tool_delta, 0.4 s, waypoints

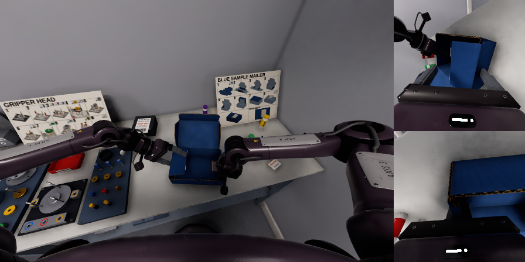R 114 602 295, 1 89 45, -100 -1 3, 9. L -90 516 287, 76 65 -1, -65 76 2, 106. Base. Head 0 49. Camera 623, 0 75 66, 100 0 0

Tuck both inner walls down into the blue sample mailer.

R504499508500498499491 L496507498501501500460 B500500500 E500500
